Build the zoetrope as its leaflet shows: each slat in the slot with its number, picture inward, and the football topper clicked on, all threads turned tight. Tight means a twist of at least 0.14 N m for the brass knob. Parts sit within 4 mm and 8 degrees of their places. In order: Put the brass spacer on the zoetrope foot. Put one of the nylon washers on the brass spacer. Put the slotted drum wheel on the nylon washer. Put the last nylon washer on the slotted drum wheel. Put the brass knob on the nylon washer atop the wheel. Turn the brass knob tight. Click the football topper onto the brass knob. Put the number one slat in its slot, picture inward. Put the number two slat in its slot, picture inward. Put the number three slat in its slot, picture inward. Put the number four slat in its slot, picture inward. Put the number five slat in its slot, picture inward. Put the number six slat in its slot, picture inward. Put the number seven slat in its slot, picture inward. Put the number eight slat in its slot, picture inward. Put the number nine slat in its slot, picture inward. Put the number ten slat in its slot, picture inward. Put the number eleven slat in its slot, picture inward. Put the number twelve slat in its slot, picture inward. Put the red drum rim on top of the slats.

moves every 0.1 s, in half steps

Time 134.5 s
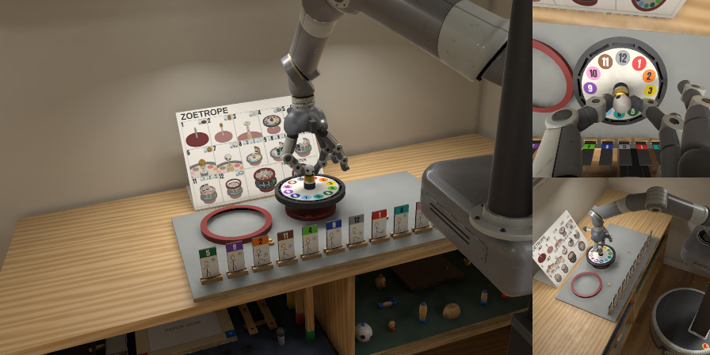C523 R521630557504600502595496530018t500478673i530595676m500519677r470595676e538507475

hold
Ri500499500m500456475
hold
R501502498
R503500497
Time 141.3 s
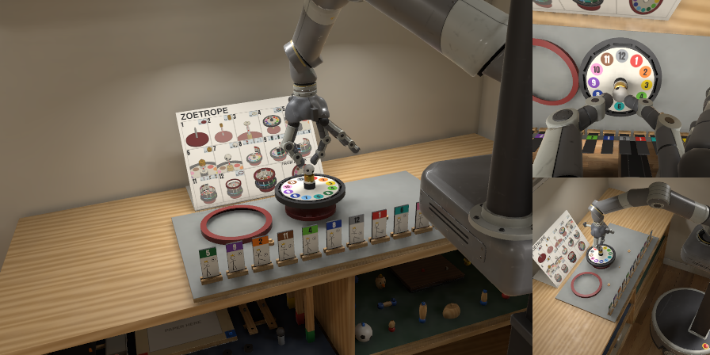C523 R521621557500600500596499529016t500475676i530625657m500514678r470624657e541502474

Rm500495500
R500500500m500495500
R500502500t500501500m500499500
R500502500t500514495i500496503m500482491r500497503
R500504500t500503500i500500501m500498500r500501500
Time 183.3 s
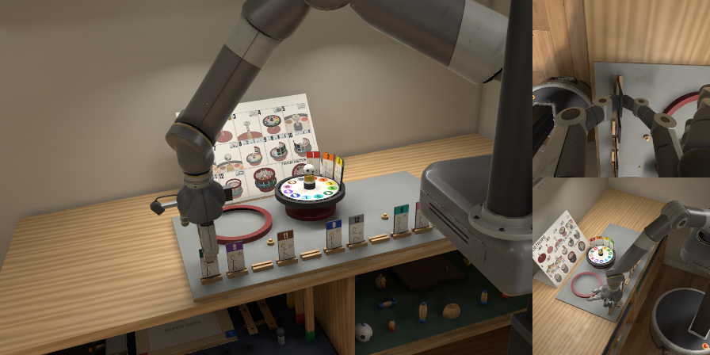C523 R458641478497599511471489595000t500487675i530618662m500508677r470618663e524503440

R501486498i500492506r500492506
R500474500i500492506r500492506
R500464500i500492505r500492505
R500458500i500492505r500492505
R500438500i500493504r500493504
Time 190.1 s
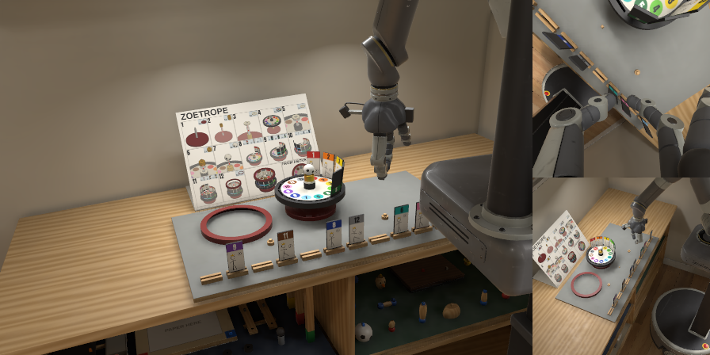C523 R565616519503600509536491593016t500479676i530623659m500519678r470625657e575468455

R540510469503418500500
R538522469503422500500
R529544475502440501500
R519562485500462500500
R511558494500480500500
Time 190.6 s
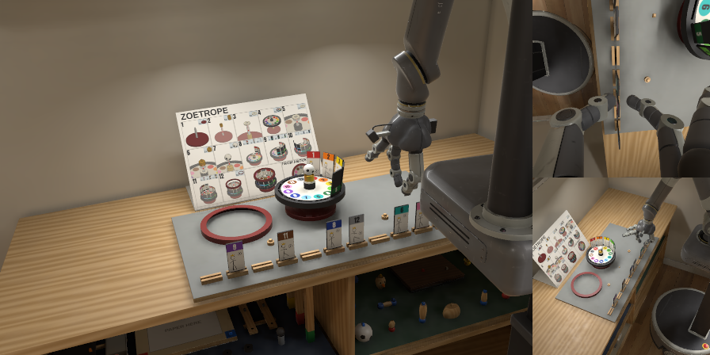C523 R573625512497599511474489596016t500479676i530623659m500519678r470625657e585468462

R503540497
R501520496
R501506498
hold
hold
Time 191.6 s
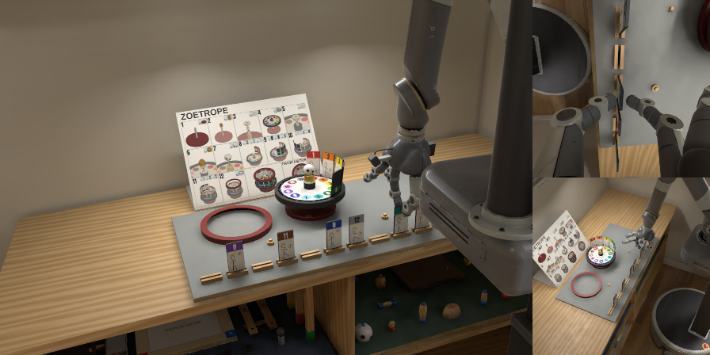C523 R573638512497599511471489595013t500481676i530623659m500517678r470625657e584475474

R499522502m500494500
R499514502t500505500i500502498m500494500
R500506500t500505500m500494500
Rm500494499
Rt500501500m500498499
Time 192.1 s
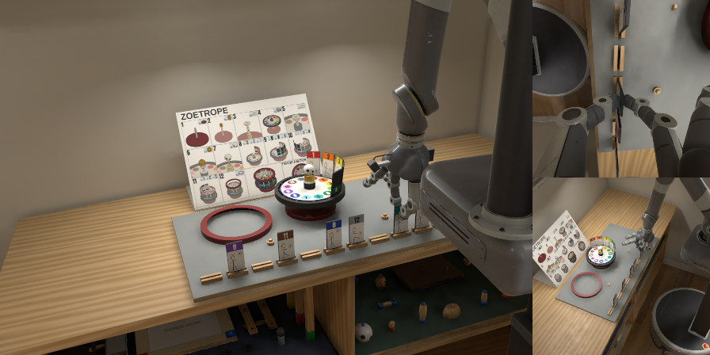C523 R573641512497599511471488595001t500486676i530622660m500510679r470625657e583477478

Rt500507497i500501499m500487494r500497503
Rt500515492i500498502m500475486r500493506
Rt500522488i500494505m500467480r500493506
Rt500521489i500492506m500468481r500492506
R500498500i500491506r500492506
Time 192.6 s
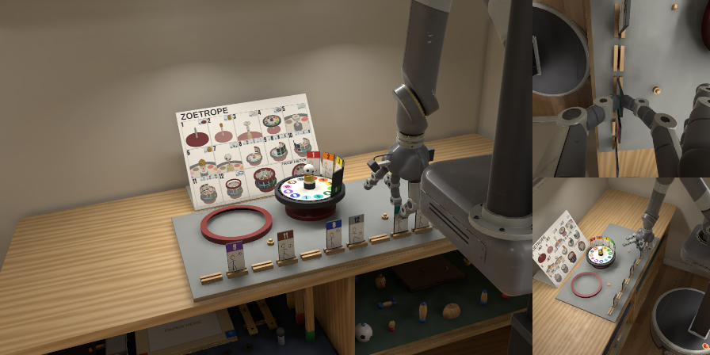C523 R573641512497599511471488595000t500488675i530614666m500508677r470616664e583477478

R500486500i500493505r500492506
R500472500i500492505r500492505
R501462498i500492505r500492505
R500452500r500492505
R499428502i500495503r500492505
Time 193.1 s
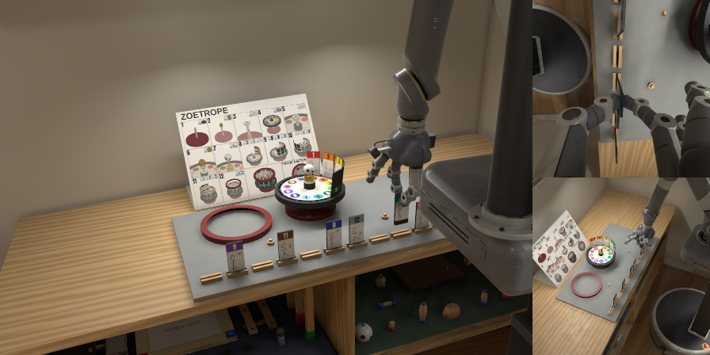C523 R573630512496599511471488595000t500488675i530604672m500508677r470604672e585472470

R502406501i500496502
R500390500500498500500
R496386502498490499500
R481406510498464499500i500497501
R467432519497436497500
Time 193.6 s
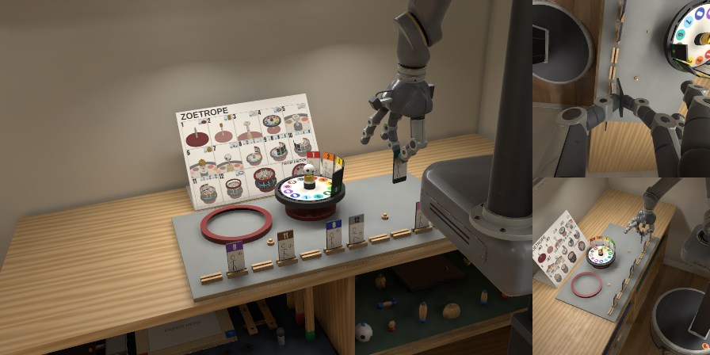C523 R570603513494599511453488588000t500488675i530598675m500508677r470600675e594460445

R461464524497420497500i500497501
R456488526497412497500i500497501
R456500523498410499500
R455502524498410499500
R455500524500408497500e481516540
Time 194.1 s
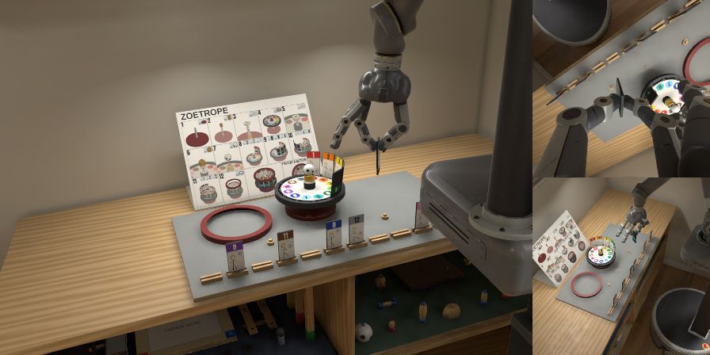C523 R558600520492600502403491522000t500488675i530595676m500508677r470600675e593462452

R454500526501408498500e481516537
R453500523501408498500
R455500524501408498500
R455500524501410498500
R453500523503410500500
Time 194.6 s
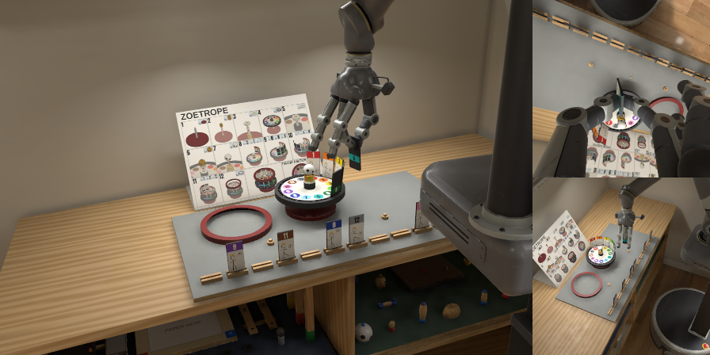C523 R545600527495600496422493438000t500488675i530595676m500508677r470600675e589467463

R452500522503410500500
R453500523503408500500
R453500523503408500500
R455502524503410500500
R458524521503414500500
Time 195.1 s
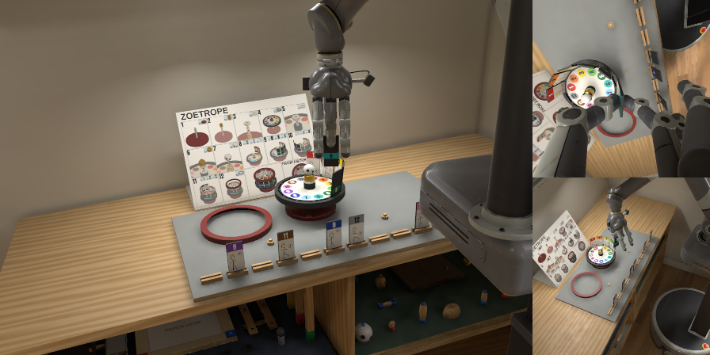C523 R532601533499600495498495400000t500488675i530595676m500508677r470600675e586474474

R460552518502422501500
R474578512502450501500
R490590505502480501500e474540539
R498574499
R501548498
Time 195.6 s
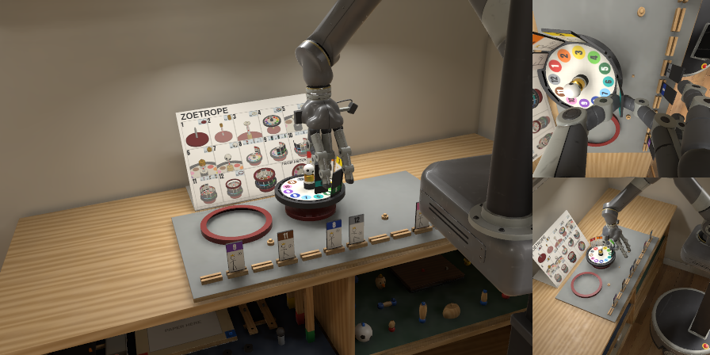C523 R527621535500600495530495405000t500488675i530595676m500508677r470599675e580485486

R503524500
hold
hold
hold
R500510500
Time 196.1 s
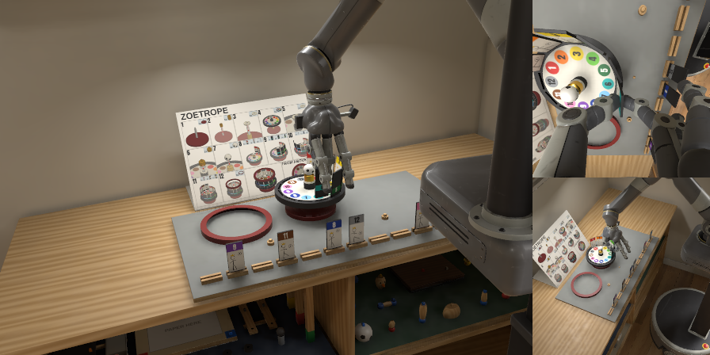C523 R528623535500600496530496405000t500488675i530595676m500508677r470599675e580486487

R498518499
R498522499500502500500
R500518500
R500510500
hold
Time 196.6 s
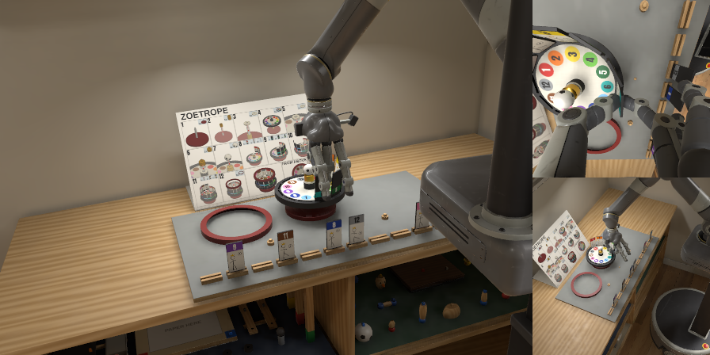C523 R527627535500600496529496404000t500488675i530595676m500508677r470599675e578489489

hold
R501500498t500515493m500476488
R503502500t500505498m500491497
R502502501t500499500m500501500
Rt500498500m500502500
Rt500497499m500503499
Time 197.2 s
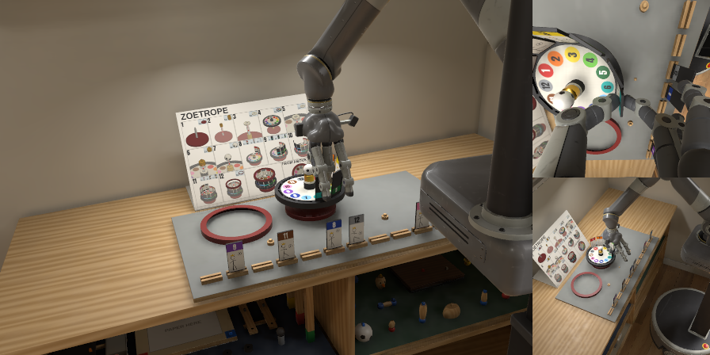C523 R528627535500600496529496404002t500486675i530595676m500511678r470599675e578489489

Rt500496499m500503499
Rt500492500i500514493m500508500r500512492
Rt500495501i500520489m500507501r500518488
Ri500522486r500519487
R500496500t500499501i500515489r500514489
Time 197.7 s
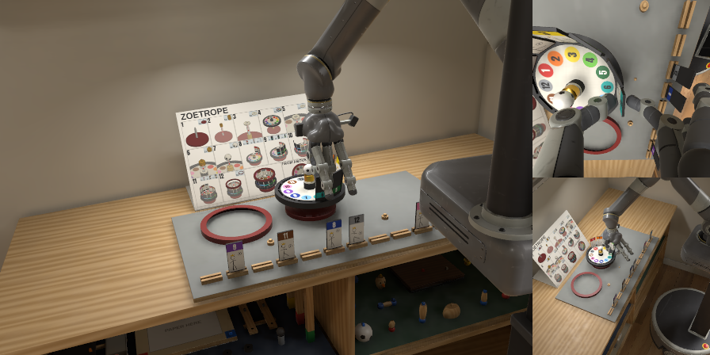C523 R528627535500600496529496404016t500479675i530615664m500518678r470617663e578489489

R501482498i500511492r500508493
R507464498500506500500i500507495r500505496
R524450497500524500500r500503497
R545448494500546500500i500501499
R568466492497568500500i500501499
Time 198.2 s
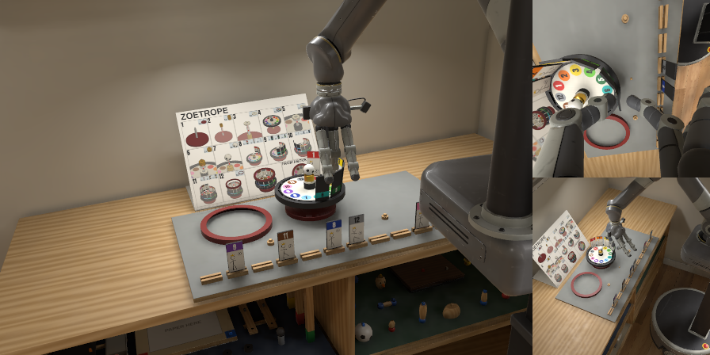C523 R535617534499600496503496400016t500479676i530623659m500519678r470621660e583482483

R583488490497582500500r500505496
R589498492497588500500i500503497r500505496
R590498491497588500500
R587500488497588500500
R589500490497588500500i500503497e516480472
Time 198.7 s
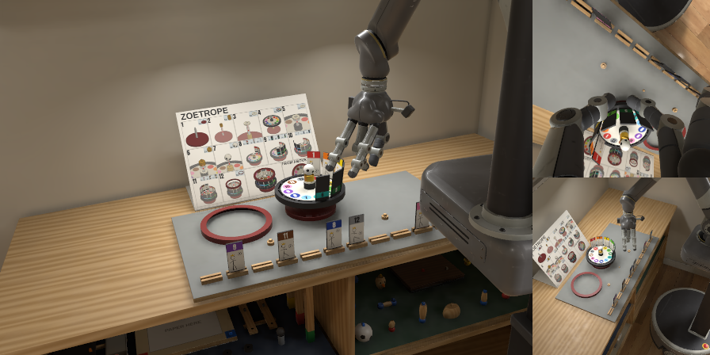C523 R559616531494600497426494433016t500479676i530622659m500519678r470625657e591474475

R589500490496588502500e515480473
R587500488497588503500
R587500488499588502500
R589500490499588502500
R589500490499588502500
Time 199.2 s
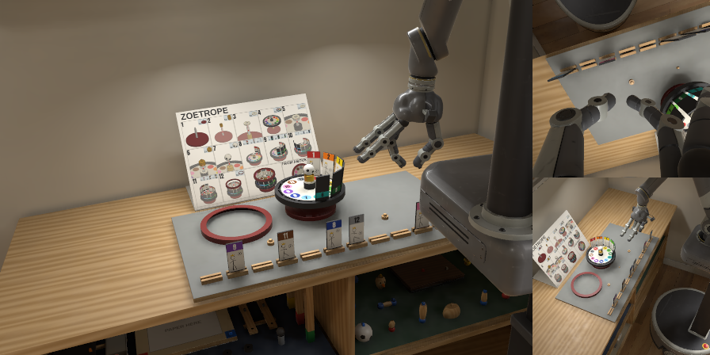C523 R584616528491600502401491513016t500479676i530622659m500519678r470625657e596469468

R587500488499588502500
R588500487500588500500
R587500488500588500500
R584508488502586501500
R581522489502582501500
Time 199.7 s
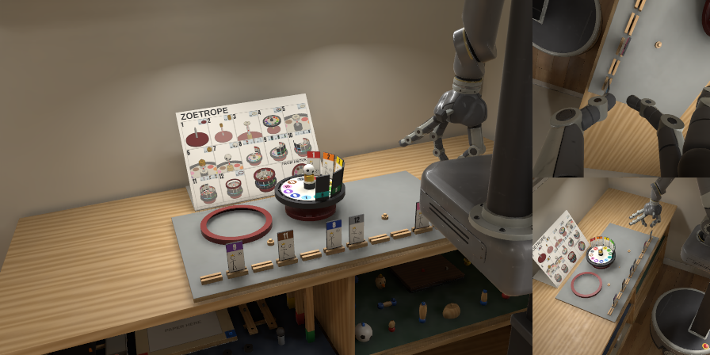C523 R608617525493599509446489583017t500479676i530622659m500519678r470625657e600467464

R565546493500566500500
R544564496501544498500
R521558497501520498500
R507542498500506500500
R500520500
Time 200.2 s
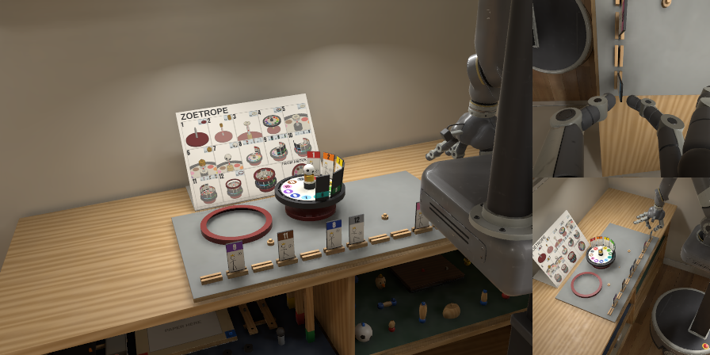C523 R617631524496599511472489595017t500479676i530622659m500519678r470625657e604473475

R497506500
hold
hold
R499512502
R499526502
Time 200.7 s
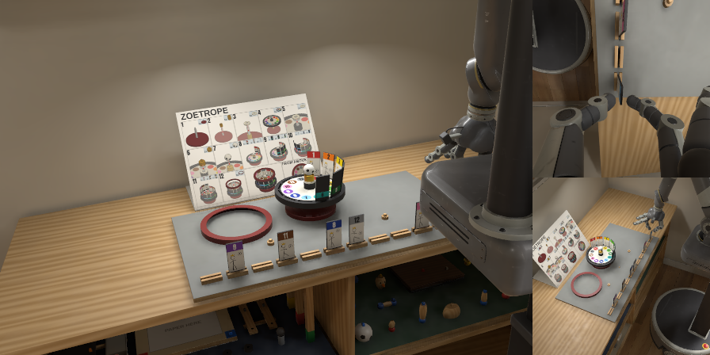C523 R616633524496599511472488595017t500479676i530622659m500519678r470625657e605474477

R499530502
R499530502t500504500i500502498m500496500
R499528502t500505500m500495500
R500524503t500505500m500495500
R500514503t500505500i500503497m500495500
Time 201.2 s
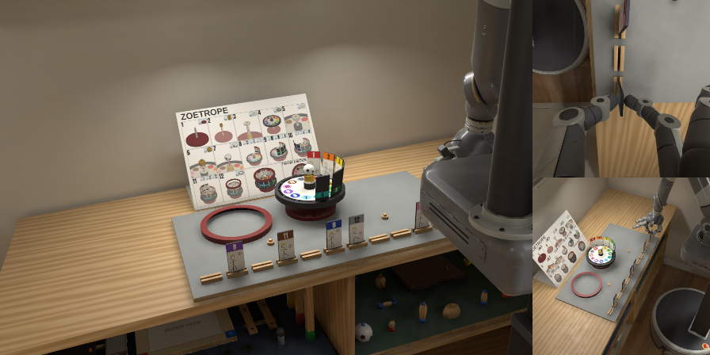C523 R616641525496599511472489595007t500483676i530621660m500514678r470625657e608479484

R500506500t500505500m500495500
Rt500505500m500495500
Rt500505500m500495500
Rt500504498m500493497
Rt500511494i500500499m500480489r500496503
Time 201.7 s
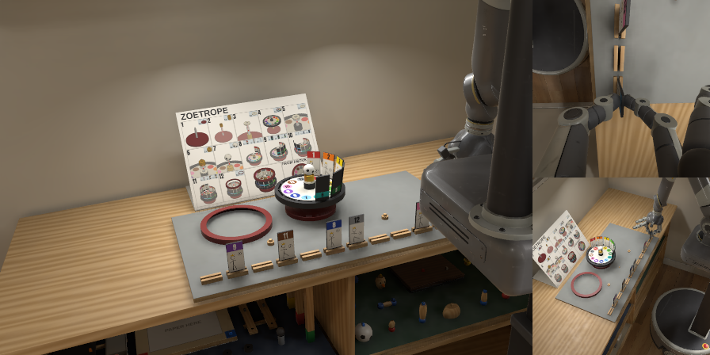C523 R616641525496599511472488595000t500487676i530621661m500510679r470625657e609480484

Rt500519490i500497503m500469482r500493506
Rt500521489i500494505m500468481r500493506
R500498500i500494505m500468481r500492506
R500486500i500493505r500492506
R500472500i500494504r500492506
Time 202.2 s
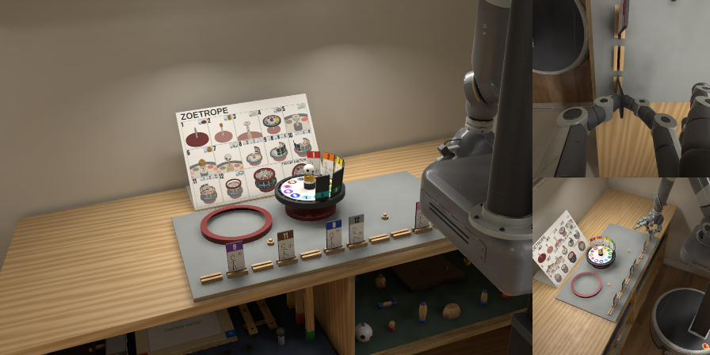C523 R616639525496599511472488595000t500488675i530611668m500509678r470613666e609479483

R500460500i500496503r500492505e470476471
R498452499i500495503r500492505
R498430499r500493504
R500406500i500498501r500493504
R497390500498498499500i500497501r500494503
